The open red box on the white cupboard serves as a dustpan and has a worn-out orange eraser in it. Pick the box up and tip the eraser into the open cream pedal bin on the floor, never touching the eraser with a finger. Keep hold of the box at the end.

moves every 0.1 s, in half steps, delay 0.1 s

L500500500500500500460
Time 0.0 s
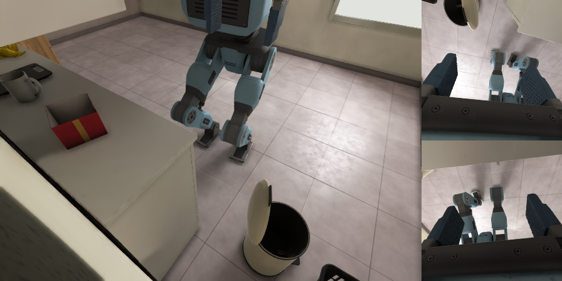C547 R408543419500600500413500550094e359512504 L514533341500600500413500550094e607500376

L487504506498502501460
L467512516497504503460
L445522525493508506460
L428532532492510509478
L418538535490510509500e453502489
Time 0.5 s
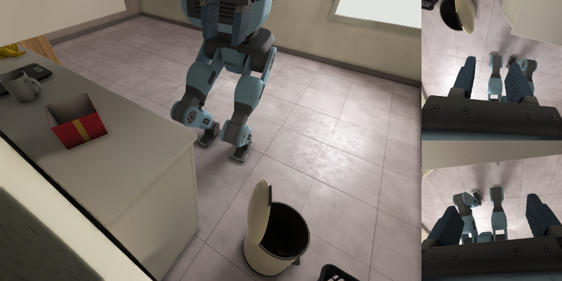C547 R409543419500600500413500550094e359512504 L505537345497600496416499554043e603501375

L417544535490510509500e447502489
L414544534490512509500e444510487
L415548531490512509500e440514489
L415550529490510509500e436516490
L414550528490510509500e437518492
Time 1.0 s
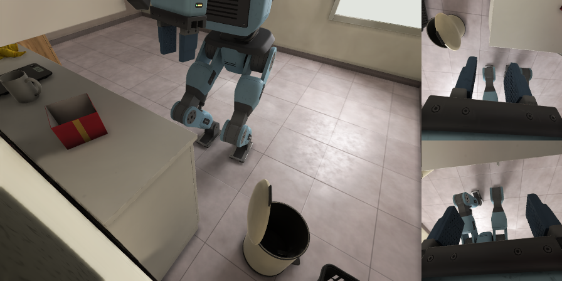C547 R409543419500600500413500550094e359512504 L481549355488599488422498562043e588503371

L416550525490512509500e436518494
L415552523492512509500e434520497
L415552521492510509500
L415552521490510509500
L416552519490510509500
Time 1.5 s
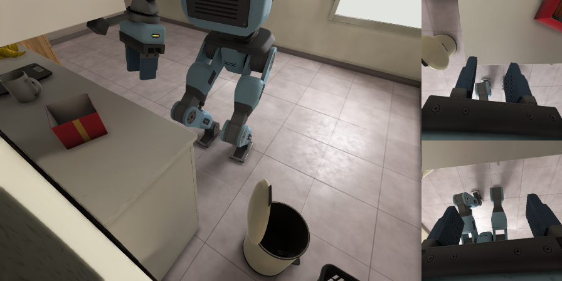C547 R408543419500600500413500550094e359512504 L457564361479596481429498570043e569509370

L415554517490510509500e427530507
L414554513490512509500e428528511
L414552513490512509500e429528515
L415554510490510509500
L417552508490510509500
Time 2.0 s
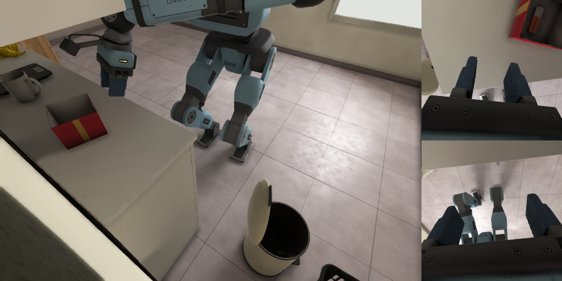C547 R408543419500600500413500550094e359512504 L433579366469592476437499578043e548517372

L429546507492508509500
L443536504493506506500
L465520502495504504500
L487508500
L499500498
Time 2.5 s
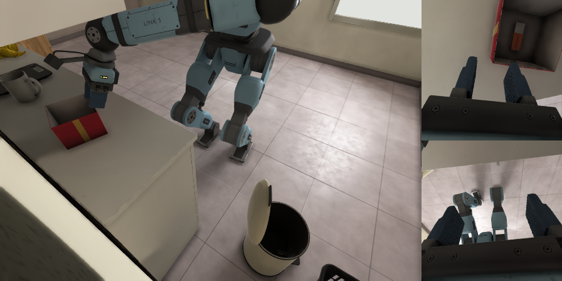C547 R408543419500600500413500550094e359512504 L418588368462588473442500581043e533526377

hold
hold
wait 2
L501500498
hold
hold
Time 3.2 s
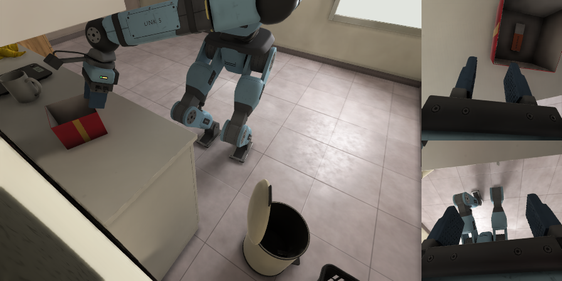C547 R408543419500600500413500550094e359512504 L418588367462588472442500581043e533526377

L498500499e494496502
L483506492502500499500e484500509
L466516485503498497500
L456530478
L457540475501500498500
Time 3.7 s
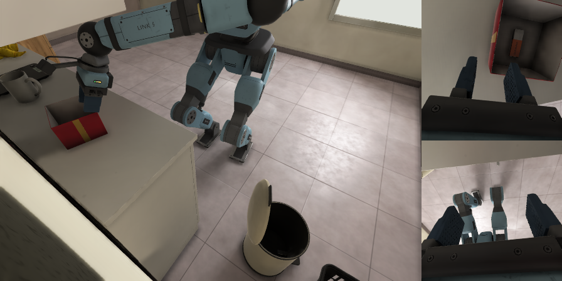C547 R408543419500600500413500550094e359513504 L413591365464589474441500581043e529528379

L470548482
L480548487
L486540489
L491528492e484514511
L496514495500498500500
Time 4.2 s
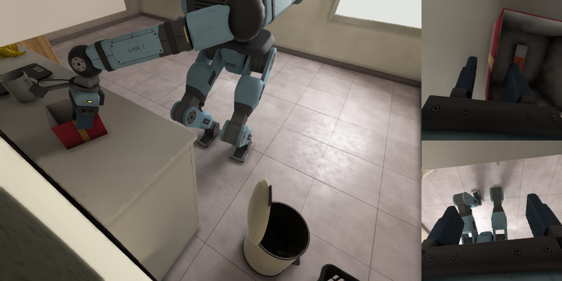C547 R408543419500600500413500550094e359513504 L406602361464590474441500581043e520538385

hold
hold
hold
L500498500500500500460
L500498500500500500460
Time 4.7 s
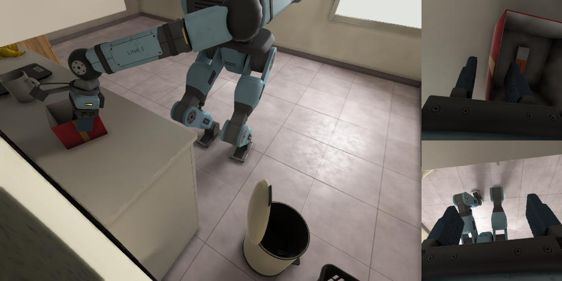C547 R408543419500600500413500550094e358512504 L406604360465590474441500580043e519538386

L500500500500500500463
hold
L500500500
L500494500
L500488500
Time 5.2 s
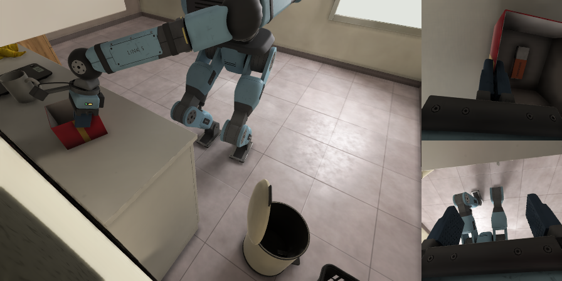C547 R408543419500600500413500550094e359512504 L406603360465590474441500580002e519538386

L500478500
L500470500
L500462500
L501458502
L500454500
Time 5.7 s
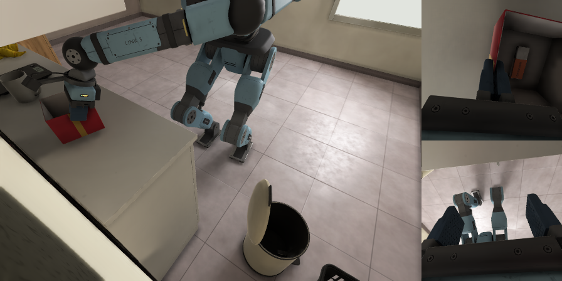C547 R408543419500600500413500550094e359512504 L406596360465590474441500580002e519535385

L500456500500502500500e505474496
L500474500e499480498
L500490500
L500500500
hold
hold
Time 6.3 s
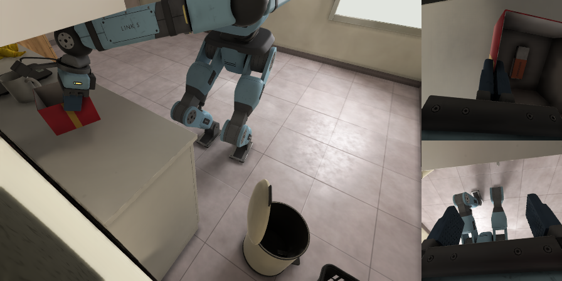C547 R408543419500600500413500550094e359512504 L406588360465590474441500581002e520530384

hold
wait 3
L520502490500504500500
L545502476500512500500
L568502463502518501500
L581504457502520499500e585498456
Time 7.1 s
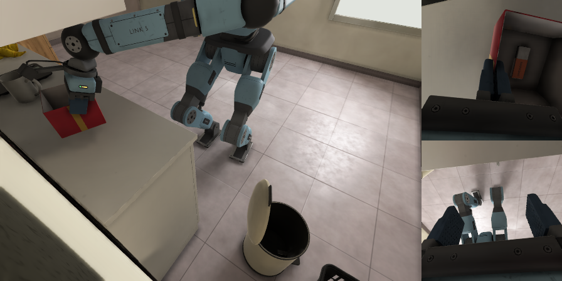C547 R408543419500600500413500550094e359512504 L413589357463590476446500584002e525530381

L589504455499522498500e591496461
L591502454499524498500e592500464
L593502454499524498500e587504470
L593502454499522498500e589504476
L593502456499522496500
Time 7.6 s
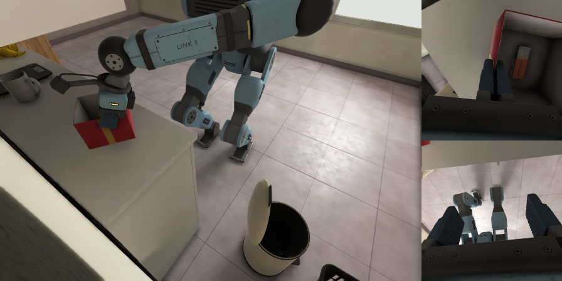C547 R408543419500600500413500550094e359512504 L438590344460590484466502594002e550530371

L593502456499522496500
L593500456499522496500e578502489
L595500455496522495500e577498494
L594500458496522495500e574502497
L594502459496522495500e571502500
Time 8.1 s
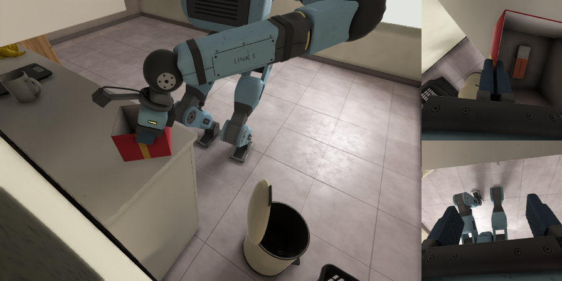C547 R408543419500600500413500550094e359512504 L464590332461592490487505599002e574531367

L596502457494522493500
L596500457494522493500
L597504461494522493500
L597504461492522494500e563498508
L597506463492522494500e564496512
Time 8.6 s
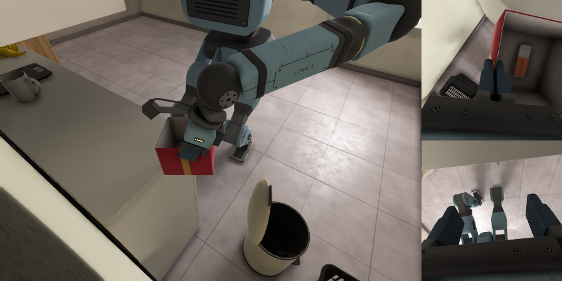C547 R408543419500600500413500550094e358512504 L491591320465593493509511599002e593532368

L597504463489524493500e560500513
L598508465489524493500e559502516
L600510464488522493500e562502519
L600514466486522494500e560502520
L599516468485524492500e559504522
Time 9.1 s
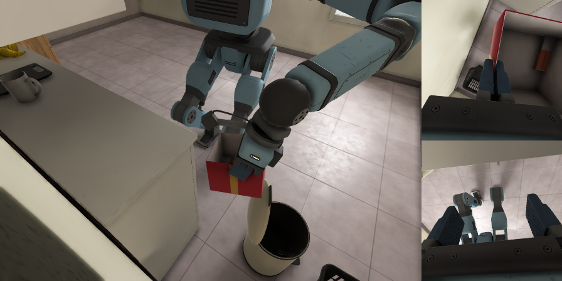C547 R409543419500600500413500550094e358511504 L519593310469594490532520593002e611532373

L598518471483524492500e554504521
L598524473481524493500e558506527
L595530476477526494500e556508527
L592534479475526495500e557510531
L585540485476524497500e556512533
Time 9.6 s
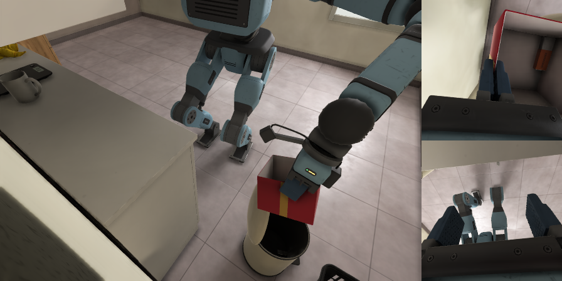C547 R409543419500600500413500550094e358512504 L545600303471593479555534577002e627534379

L580544489474524497500e551512533
L572550491474522497500
L565556495473522500500
L557564502471522500500
L550568506471520502500
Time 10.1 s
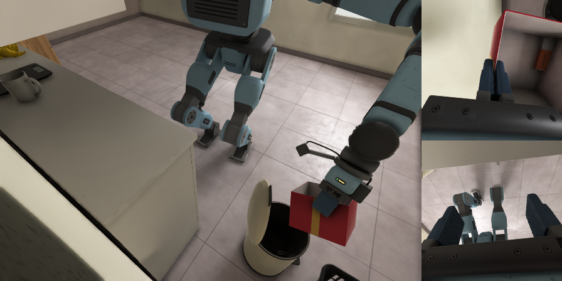C547 R408543419500600500413500550094e359512504 L566614300466586463570550551002e640538388

L542572508471518502500
L535578513470518505500
L526582517470518505500
L518580520471516507500
L509558516478510504500
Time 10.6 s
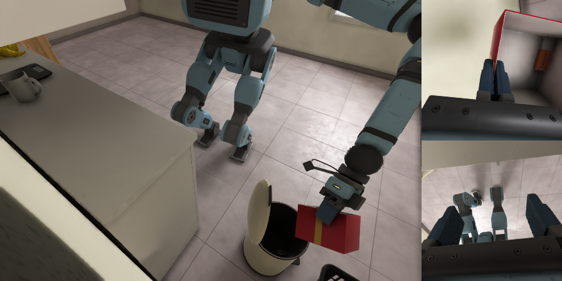C547 R409543419500600500413500550094e359512504 L576636304455572447575563522002e646545394

L503532512484504503500e505534511
L499520511487502504500e513550523
L501520510488500503500e516556533
L503520510488500503500
L501520510487500504500
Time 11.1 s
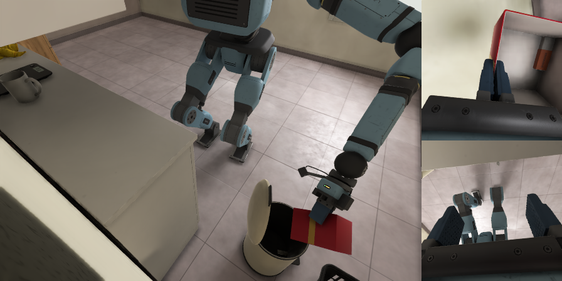C547 R409543419500600500413500550094e358512504 L576645307450562439573568509002e648556399

L501520510485500505500
L503522512485500505500
L502522512485500505500
L502524512485500505500
L501536516477500507500
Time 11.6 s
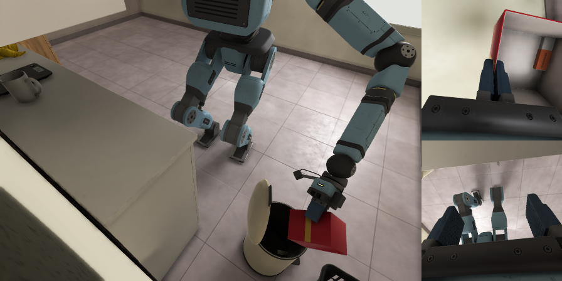C547 R409543419500600500413500550094e358512504 L576651310448551432570571499002e650575411

L502552527469498509500
L506564534465498508500
L506566534465498508500e445608581
L502564535465498510500e438592564
L501564537464500511500e436574546
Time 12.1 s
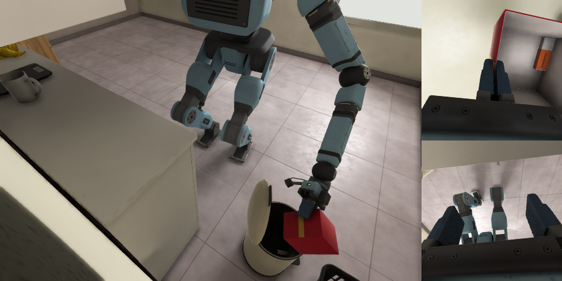C547 R409543419500600500413500550094e358512504 L577667318445524420564573478002e642602432

L503558537463500509500
L502550535465498510500
L504542536465500510500
L507536538465500508500
L506526536465500508500
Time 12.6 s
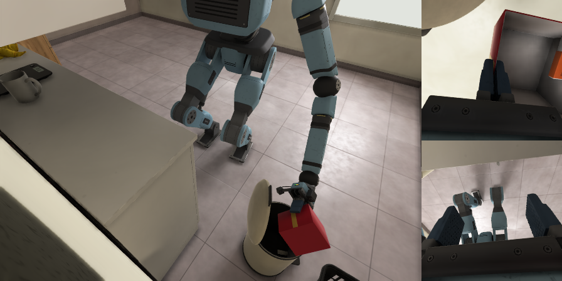C547 R408543419500600500413500550094e359512504 L579681329444491418558567453002e624618440

L506518534467500510500
L507514529471500509500
L505510525477500507500
L504506513487500504500
L501502504
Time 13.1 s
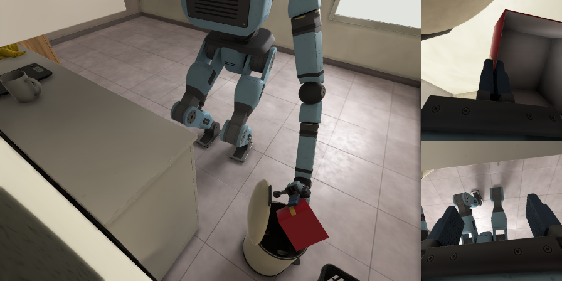C547 R408543419500600500413500550094e359512504 L581686337446466423553557437002e609623436

hold
L500498500
hold
hold
L505490494506500498500
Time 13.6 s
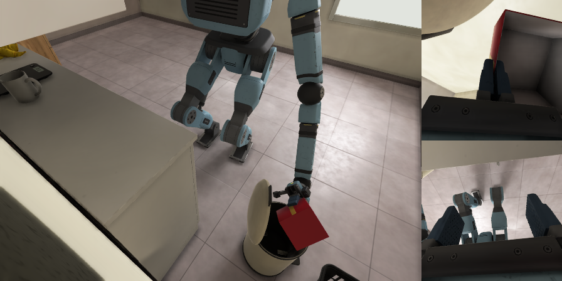C547 R408543419500600500413500550094e359512504 L581686337446465423553556437002e608623435

L509478489515500495500
L516464485523500493500
L518454482529500493500
L521450479533500492500
L521448479535502490500e592448514
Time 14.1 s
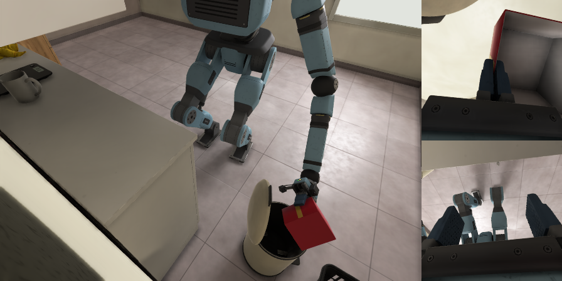C547 R408543419500600500413500550094e359512504 L584677333445484418556565450002e624620444

L521448479535502490500e586442502
L519450480533500490500e575442494
L516458485527500492500
L513468488521500494500
L508482493512500497500
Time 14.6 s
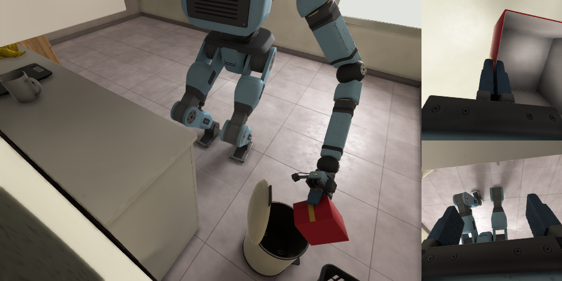C547 R408543419500600500413500550094e359512504 L589664328444514418562572470002e646605445

hold
hold
hold
L500500500500500500500
hold
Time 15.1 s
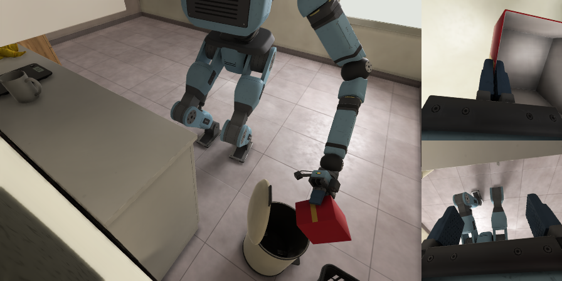C547 R409543419500600500413500550094e359512504 L590663328445517419563573473002e649602444

hold
hold
hold
hold
hold
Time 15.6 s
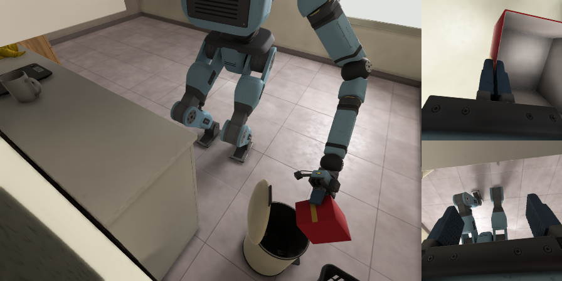C547 R408543419500600500413500550094e359512504 L590663328445517419563573473002e649602444

done
